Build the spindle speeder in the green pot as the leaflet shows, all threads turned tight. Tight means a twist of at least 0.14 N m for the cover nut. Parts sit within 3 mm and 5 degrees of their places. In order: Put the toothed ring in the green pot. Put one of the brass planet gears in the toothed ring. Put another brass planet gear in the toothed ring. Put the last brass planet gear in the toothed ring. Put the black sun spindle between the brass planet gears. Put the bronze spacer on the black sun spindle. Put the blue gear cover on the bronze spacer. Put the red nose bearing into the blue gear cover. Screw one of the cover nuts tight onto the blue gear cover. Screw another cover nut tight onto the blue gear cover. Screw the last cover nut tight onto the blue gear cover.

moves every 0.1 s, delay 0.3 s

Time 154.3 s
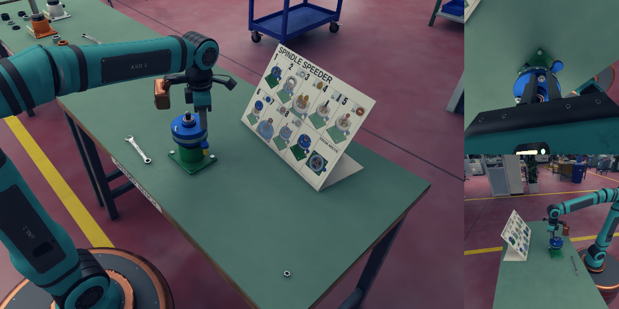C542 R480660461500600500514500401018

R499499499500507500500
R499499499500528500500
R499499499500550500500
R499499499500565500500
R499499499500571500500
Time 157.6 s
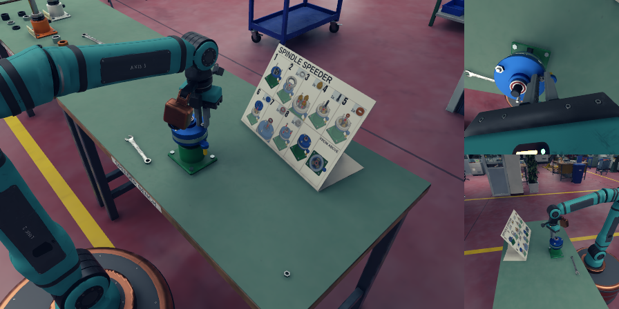C542 R480660462500600500592500462012

hold
hold
hold
R499499499500500500500
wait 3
R499499499500500500510
R499499499500500500507
hold
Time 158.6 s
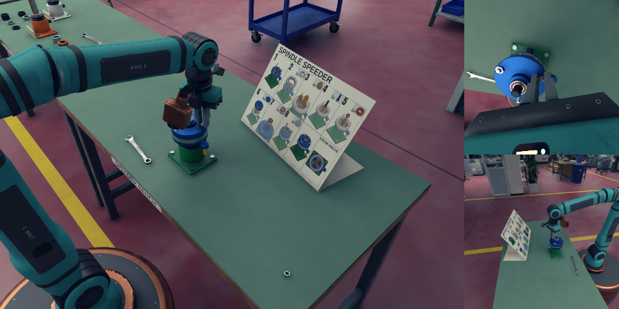C542 R480660462500600500592500461012

hold
R500499500500495500500
R500499499500477500500
R500499499500457500500
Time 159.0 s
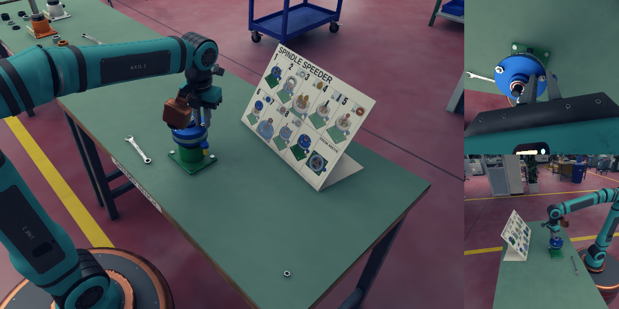C542 R480660462500600500592500461019

R499498499500442500500
R499498499500433500500
R499499499500429500500
R499499499500427499500
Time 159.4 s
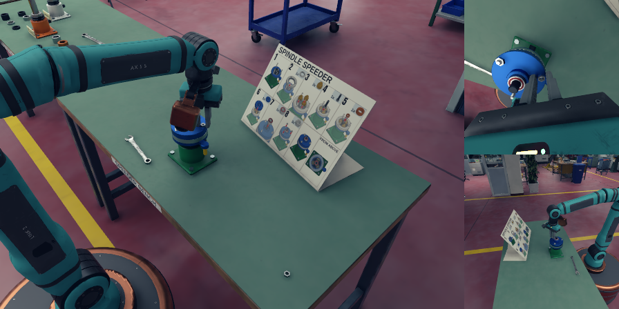C542 R480660462500600500600500498019

R499499499500427499500
R499499500500427499500
R499499500500427500500
R500499500500426500500
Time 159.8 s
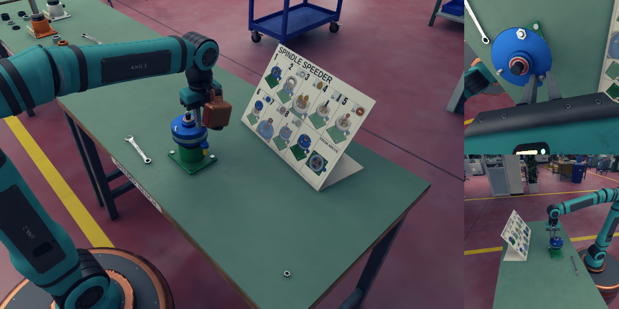C542 R480660462500600500571500571019

R500499499500426500500
R500499499501426500500
R499499499501427500500
R499499499501427500500
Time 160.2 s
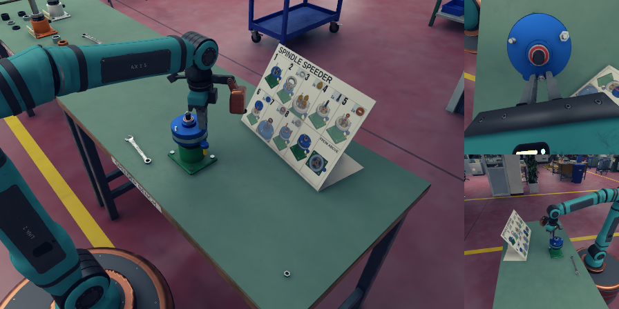C542 R480660462500600499495501600019

R499499499500427500500
R499499499500427500500
R499499499500427500500
R500499499500426500500
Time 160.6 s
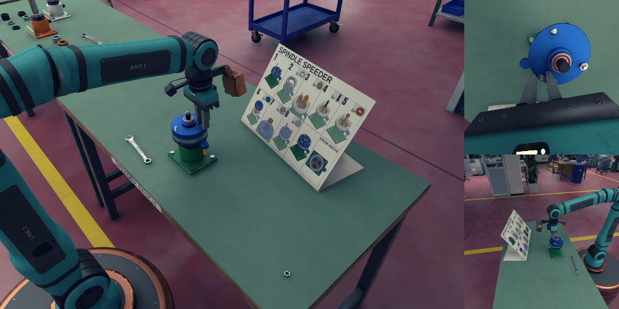C542 R480660462500600500417500556019

R500499499500426501500
R500499499500426501500
R499499500500427501500
R499499500500427500500
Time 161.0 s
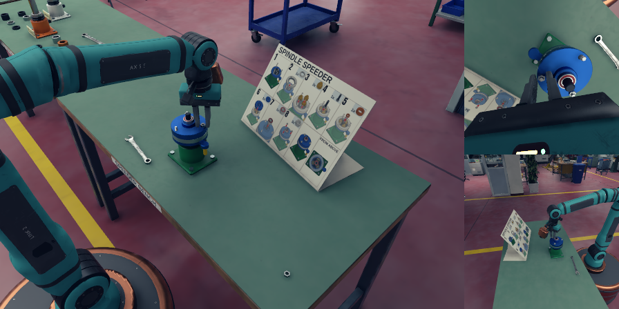C542 R480660462500600500403500476019

R499499500500427500500
R500499499500427500500
R500499499500427500500
R500499499500441500500
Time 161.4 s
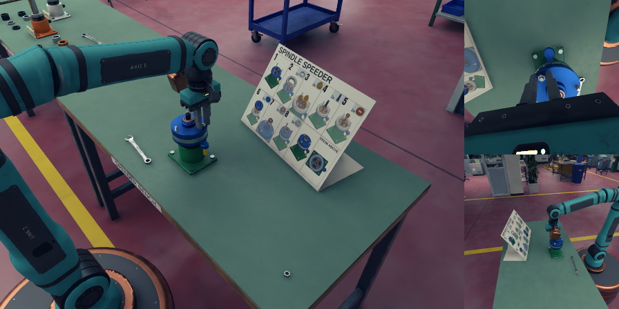C542 R480660462500600500443500418019

R499498499500463500500
hold
hold
hold
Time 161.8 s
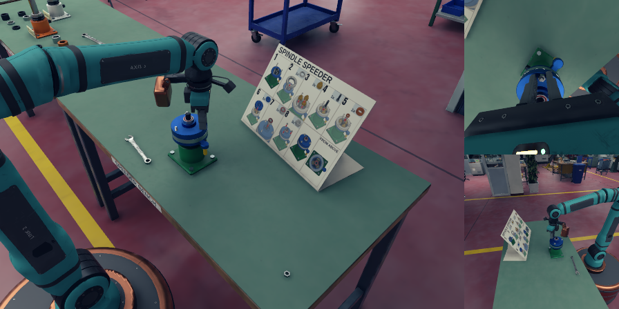C542 R480660462500600500509500400019

hold
R499499500500500500489
hold
hold
hold
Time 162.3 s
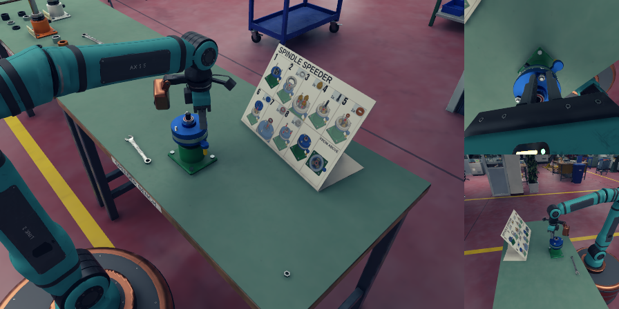C542 R480660462500600500514500401018

R500499500500505500500
R500500500500525500500
R500500500500547500500
R500500500500564500500
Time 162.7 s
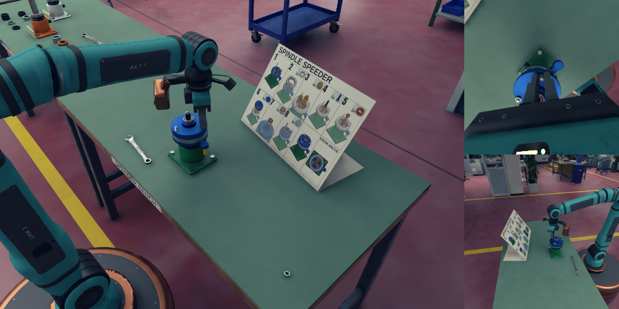C542 R480660462500600500513500401012

R500500500500571500500
R500500500500573500500
R500500500500574500500
R500500500500574499500
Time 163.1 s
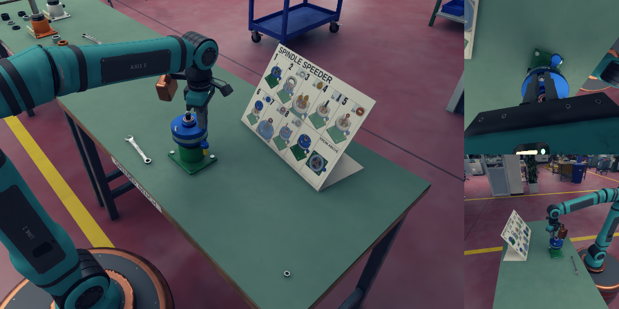C542 R480660462500600499454499411012

R500500500500574499500
R500500500500574499500
R500500500500574499500
R500500500500574499500
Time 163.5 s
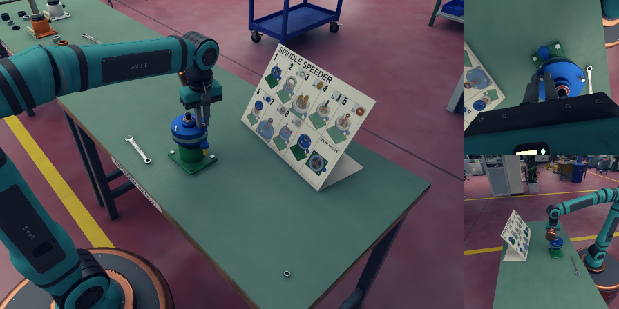C542 R480660462499600499404499473012

R500500500500574499500
R500500500500574499500
R500500500500574499500
R500500500500574499500
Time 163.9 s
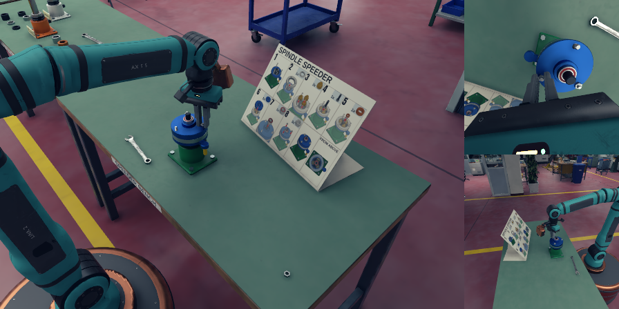C542 R480660462499600500415499553012

R500500500499574499500
R500500500499574499500
R500500500499574499500
R500500500500574499500
